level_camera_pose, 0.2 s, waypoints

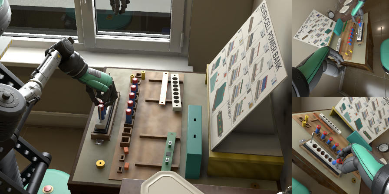R -131 816 1027, 0 100 0, 100 0 9, 13, tips 16 32 124, 24 60 126, 6 60 125, -10 43 56, -22 42 51. L -103 691 1403, 0 100 0, -54 0 84, 13, tips 15 -33 124, 24 -61 126, 6 -61 125, -10 -41 66, -22 -39 59. Base. Camera 1714, 0 61 79, 100 0 0
R467704507500600500600500509013t500500500i500500500m500500500r500500500l500500500 L474673601500600500446500584013t500500500i500500500m500500500r500500500l500500500 B500500500

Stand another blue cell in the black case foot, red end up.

R467701507500600500600500509016t500498500i500502500m500501500r500499500l501500500 Li500499500
